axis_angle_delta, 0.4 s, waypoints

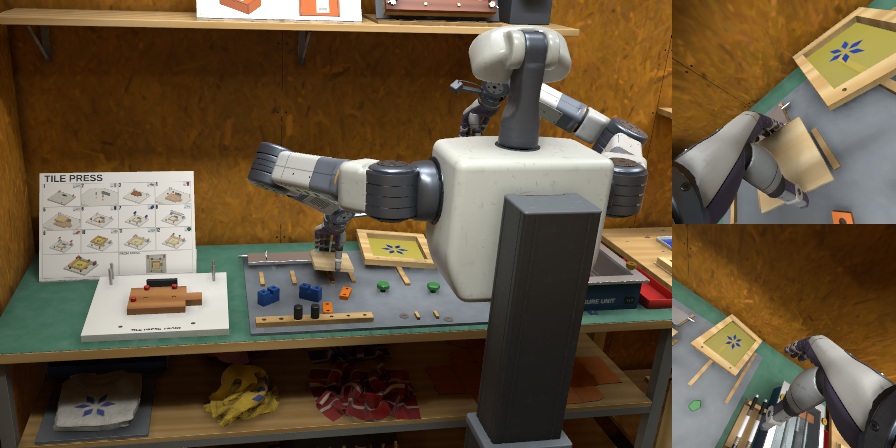R 612 -126 405, 0 0 -100, 100 0 0, 96, tips 15 -12 123, 21 106 124, 4 106 125, -13 107 122, -28 104 102. L 661 221 69, 1 2 -100, -100 0 -1, 96, tips 15 14 122, 21 -106 124, 4 -106 125, -12 -106 121, -27 -99 105. Base. Camera -1133 538 869, 92 -16 -36, -16 -99 4

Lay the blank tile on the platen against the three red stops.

right position: 0.0 0.1 0.0; rotation: -0.98 -0.18 0.06 0.1
left position: -0.8 10.4 2.5; rotation: -0.70 0.71 -0.02 0.2; gripper: 9.0; thumb: -0.3 -2.4 0.3; index: -0.1 1.6 0.4; middle: 0.0 0.8 0.1; ring: 0.0 0.7 0.2; little: 0.0 -0.1 0.0
base: 0.0 0.0 0.0
